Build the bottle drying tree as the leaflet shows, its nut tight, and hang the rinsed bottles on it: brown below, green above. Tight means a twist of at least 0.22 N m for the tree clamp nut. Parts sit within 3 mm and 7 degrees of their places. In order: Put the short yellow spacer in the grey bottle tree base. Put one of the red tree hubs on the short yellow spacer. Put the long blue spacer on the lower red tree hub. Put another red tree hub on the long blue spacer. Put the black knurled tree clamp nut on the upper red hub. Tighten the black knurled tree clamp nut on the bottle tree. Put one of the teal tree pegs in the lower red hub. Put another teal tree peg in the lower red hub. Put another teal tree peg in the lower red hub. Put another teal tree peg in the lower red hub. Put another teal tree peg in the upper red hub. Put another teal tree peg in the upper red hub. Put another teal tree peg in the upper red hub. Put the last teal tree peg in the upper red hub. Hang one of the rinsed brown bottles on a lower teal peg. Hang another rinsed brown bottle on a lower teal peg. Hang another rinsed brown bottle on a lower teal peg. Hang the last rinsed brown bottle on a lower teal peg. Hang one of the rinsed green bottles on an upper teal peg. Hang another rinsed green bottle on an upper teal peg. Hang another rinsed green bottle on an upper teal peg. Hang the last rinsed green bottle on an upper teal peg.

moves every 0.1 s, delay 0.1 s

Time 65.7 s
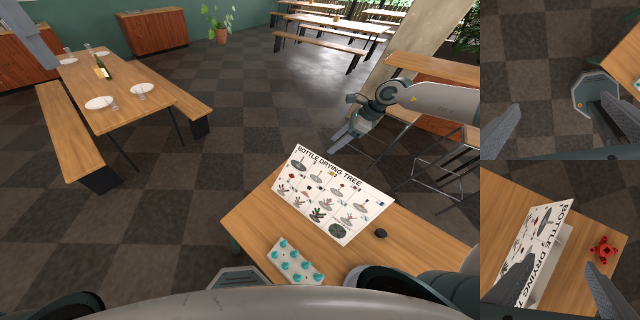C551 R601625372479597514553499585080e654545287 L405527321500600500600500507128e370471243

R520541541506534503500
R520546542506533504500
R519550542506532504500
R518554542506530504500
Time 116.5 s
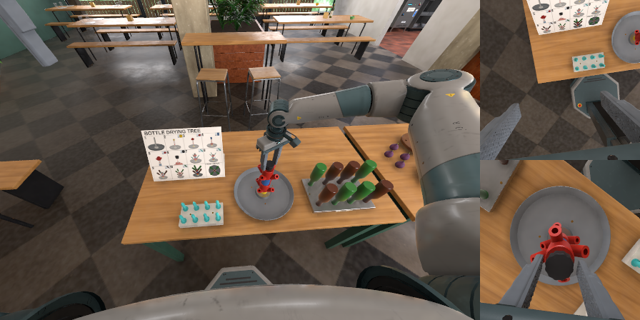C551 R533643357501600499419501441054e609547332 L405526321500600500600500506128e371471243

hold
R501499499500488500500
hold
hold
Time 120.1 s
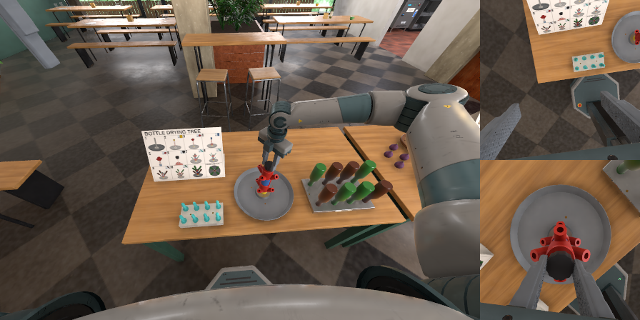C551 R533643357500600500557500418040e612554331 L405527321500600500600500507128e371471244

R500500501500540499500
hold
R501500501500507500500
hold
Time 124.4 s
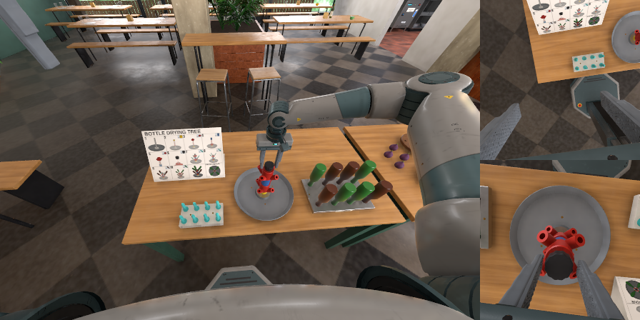C551 R533644357501600500401501488054e609549331 L405527321500600500600500506128e371471243

R501499499500426500500
R501499499500429500500
R500499499500448500500
hold
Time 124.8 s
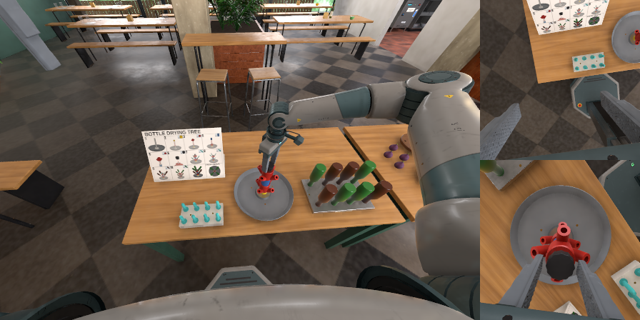C551 R534644357501600500440501420054e609548331 L405528321500600500600500506128e370472243

hold
hold
hold
hold
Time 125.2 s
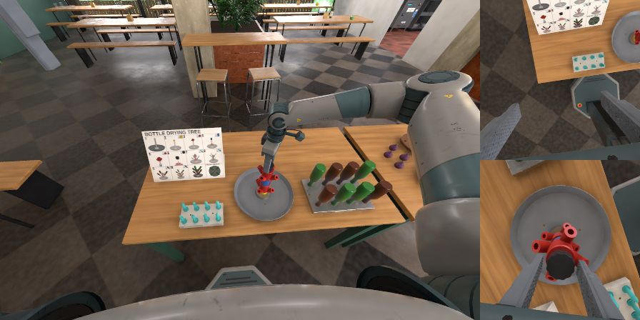C551 R533644357501600500454501411054e609548332 L405528321500600500600500506128e370472243

R501499498500500500474
R501499498500504500500
R501499498500524500500
R501499499500546500500e497501501
R501499499500563500500
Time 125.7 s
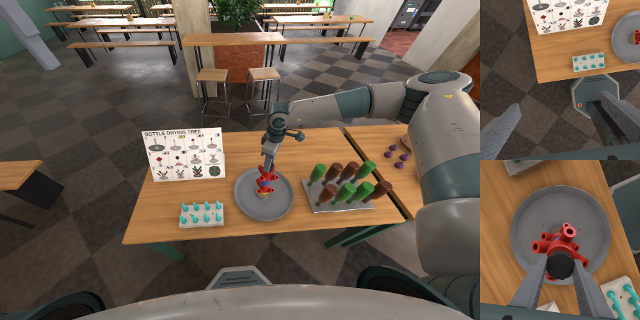C551 R533644357501600500449500414040e609548331 L405528321500600500600500506128e370472243

R501499498500570500500
R501499498500573499500
R500499498500574499500e499503501
R500499498500574499500
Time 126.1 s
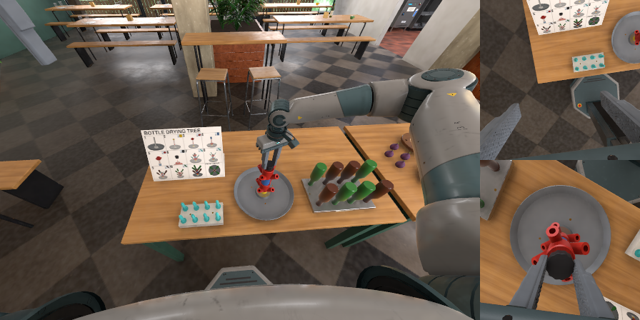C551 R534642357501600500405500470040e609547331 L405526321500600500600500507128e371471243

R499499497500574499500
R499499497500574499500e498502501
R498499497500575499500
R498500498500575500500
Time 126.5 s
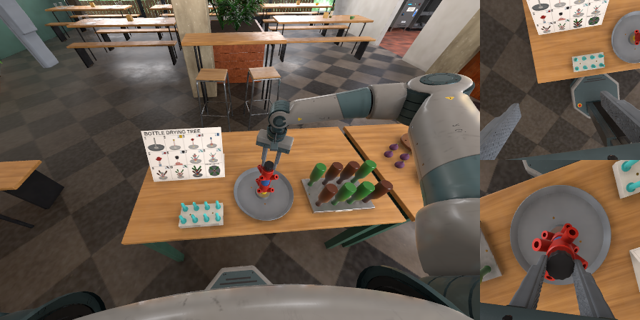C551 R534643357500600500413501549040e610549331 L405526321500600500600500507128e370471243

R497500498500574500500
R497500498500574500500e499503501
R497500499500574501500
R496500499500574501500
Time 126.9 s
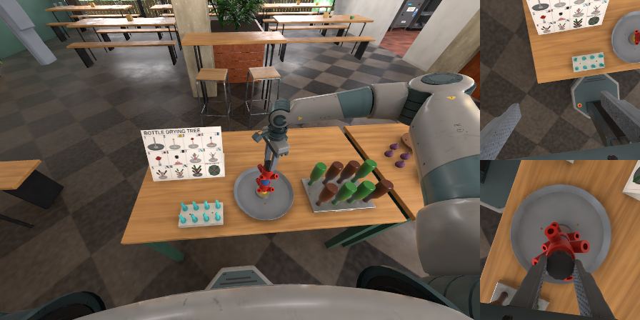C551 R534643357501600499477501597040e610549331 L405526321500600500600500506128e371471243

R496500500501574501500e499504500
R496500500501574501500e499505501
R496500501501575501500e499504501
R497500501501575500500e500504500
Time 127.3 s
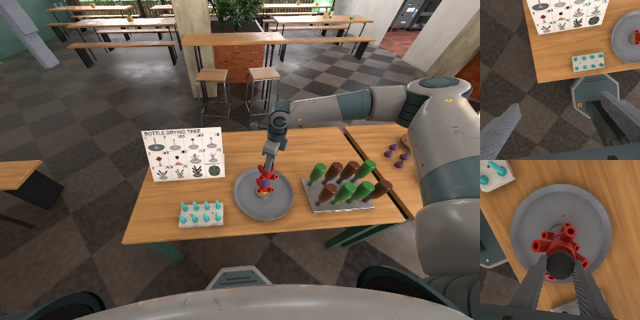C551 R534644357500600499555501584040e610551331 L405527321500600500600500507128e370471244

R497500502502574500500
R497500502502574500500
R498500503502574499500
R498500503502575499500e499503501
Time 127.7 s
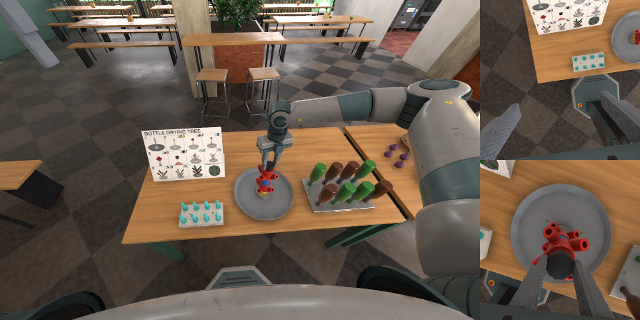C551 R534644357500600499599501516040e611552331 L405527321500600500600500507128e371471244

R499500503502575499500
R499500503501574499500
R500500503501574499500
R500500502501574499500e496503502
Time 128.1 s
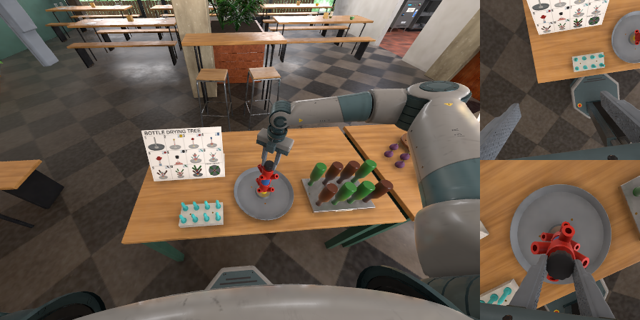C551 R533643357499600500579500439040e612553331 L405526321500600500600500507128e371471244

R501500502500571499500
R501500501500552499500
R501500501
hold
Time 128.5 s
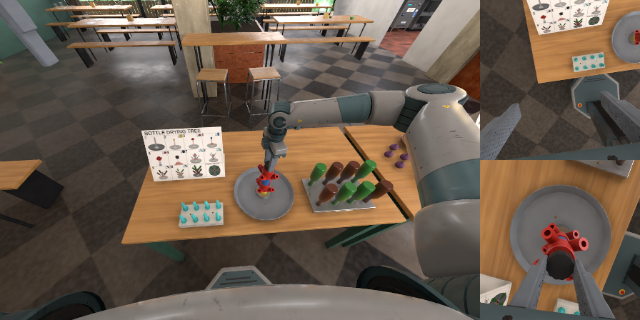C551 R533643357500600500515500401040e612555331 L405526321500600500600500506128e371471244

hold
hold
hold
R501499499
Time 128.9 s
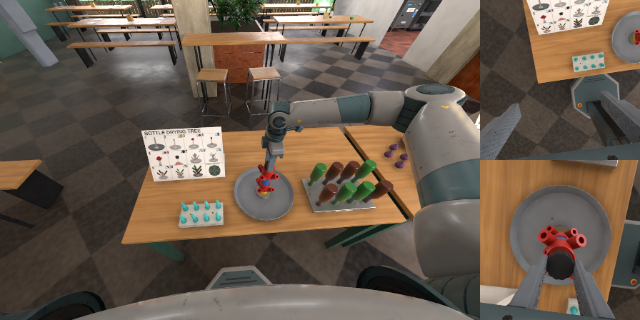C551 R533643357500600500505500400040e611555331 L405526321500600500600500507128e371471243

hold
hold
hold
R501499499500500500500
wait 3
R501499500500500500514
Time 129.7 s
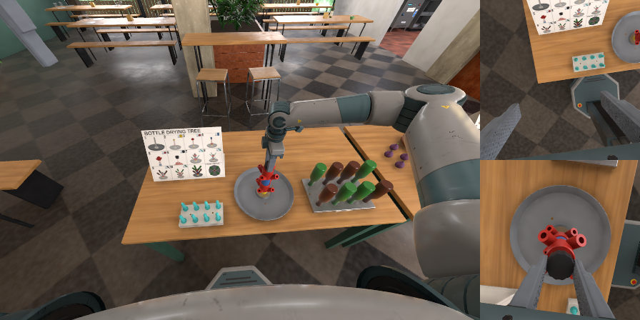C551 R533643357501600500505500400040e611555330 L405526321500600500600500507128e371471243

R501499500500495500500
R501500500500476500500
R501500500500454500500
R500500499500438500500e499495501
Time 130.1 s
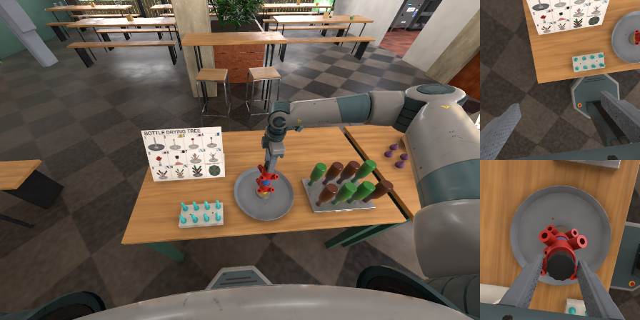C551 R533643357501600500511500401054e611555330 L405526321500600500600500507128e371471243

R500499499500430500500
R500499499500427500500
R500499498500426500500
R501499499500426500500e498496501
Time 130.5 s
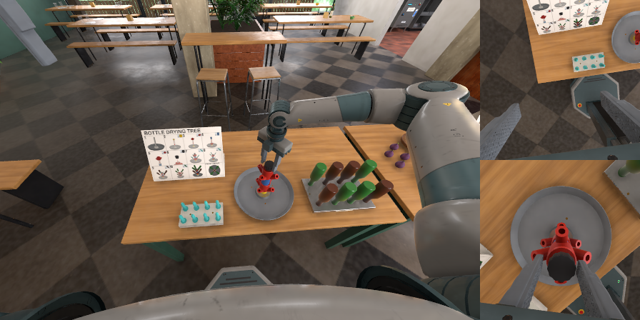C551 R533643357500600501574500432054e611553331 L405526321500600500600500507128e371471243

R501499499500426500500
R501499499500426500500
R500499498499425500500
R500499499499425500500e498497502
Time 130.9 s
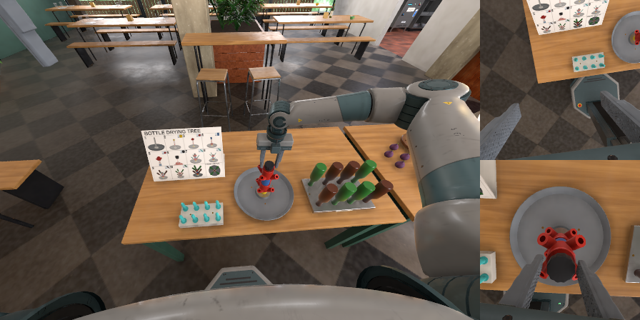C551 R533643357500600500600500508054e611552331 L405526321500600500600500506128e371471243

R500499499499426500500
R501499499500426501500
R501499499500426501500e497496501
R501499499500426501500
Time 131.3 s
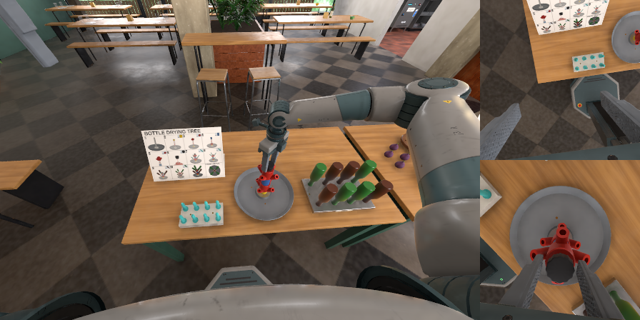C551 R533643357500600499562500578054e610551331 L405526321500600500600500507128e371471243

R501499499500426500500
R501500498500426500500
R500499499500425500500e496497502
R500499499499425500500
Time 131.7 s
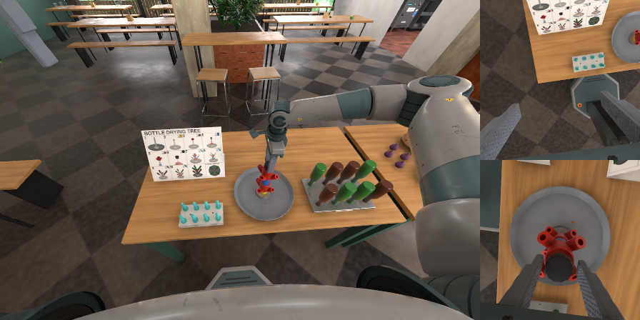C551 R533643357500600500485500599054e610550331 L405526321500600500600500507128e371471243

R500499499499425500500
R501499499500426500500
R501499499500426500500e498496501
R501499499500426500500
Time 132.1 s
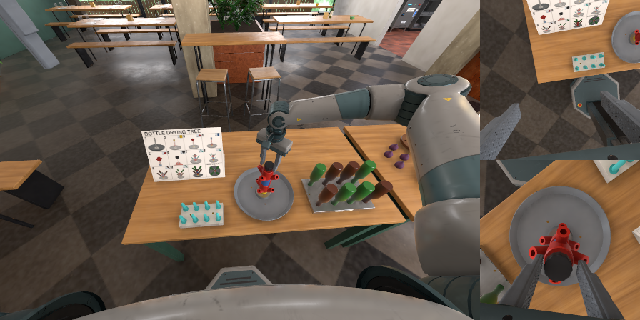C551 R533644357501600499417501556054e610550331 L405527321500600500600500506128e371471243

R501499499500426500500
R501500499500426500500
R501500499500426500500e497497501
R501499499500426500500
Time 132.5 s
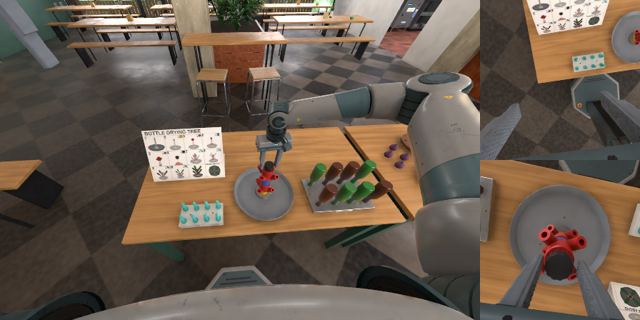C551 R533644357501600500403501478054e609549331 L405527321500600500600500507128e371471243

R501499499500429500500
R501498499500448500500
hold
hold
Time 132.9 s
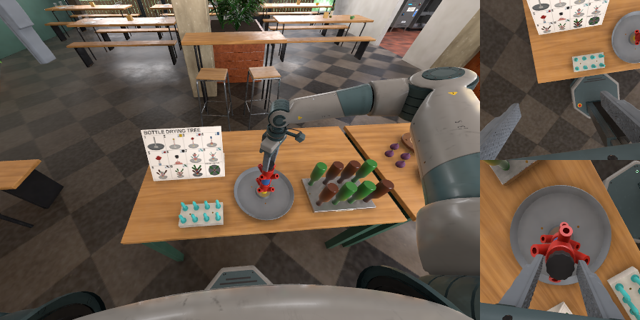C551 R534642357501600500445501416054e609546331 L405525321500600500600500507128e371471243

hold
R500499499500499500500
hold
hold
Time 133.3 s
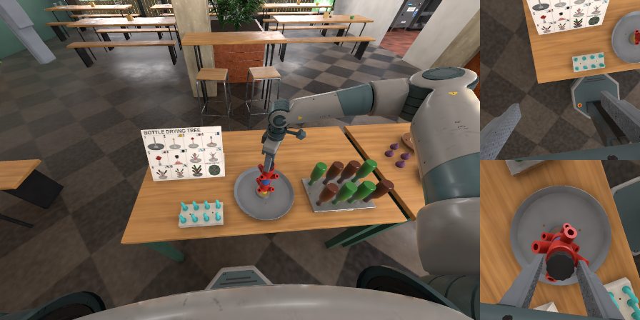C551 R534642357501600500454501411054e609546331 L405525321500600500600500507128e371471243

hold
R501500499500501500474
R501500499500505500500
R501500499500524500500
R501500499500546500500
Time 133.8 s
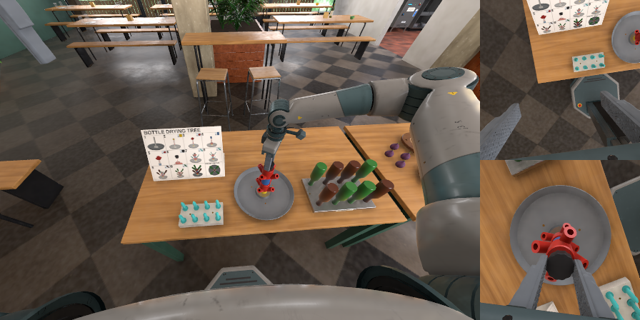C551 R533642357501600500453500412040e609546331 L405525321500600500600500507128e371471243

R501500499500563500500e498503501
R501500499500571500500
R500500498500573499500
R500500498500574499500
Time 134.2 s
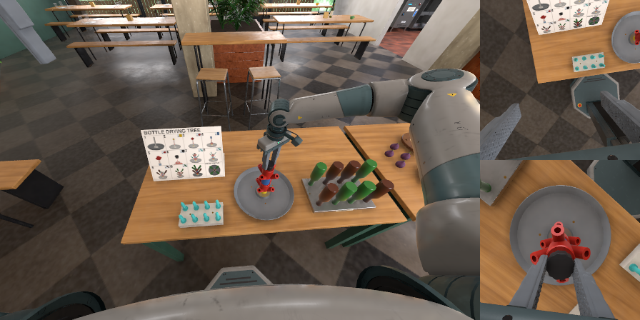C551 R534642357501600500413500451040e609547331 L405525321500600500600500506128e371471243

R500500498500574499500e498504501
R499500498500575499500
R499500498500575499500
R498500498500575499500e496501502
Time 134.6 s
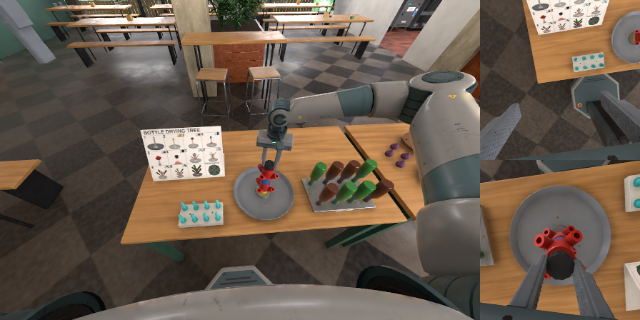C551 R534642357500600499405500531040e610548331 L405525321500600500600500507128e371471243

R498500498500575499500
R497500498500574500500
R497500498500574500500
R497500499500574500500e498503501
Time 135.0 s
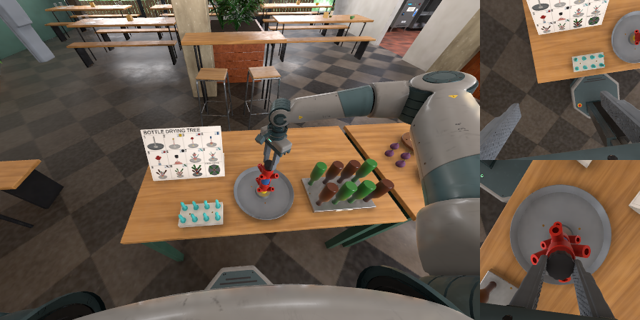C551 R534642357501600500458501591040e610548331 L405525321500600500600500506128e371471243

R497500499500575500500
R496500500501575501500
R496500500501575501500
R497500501501575501500e500504500
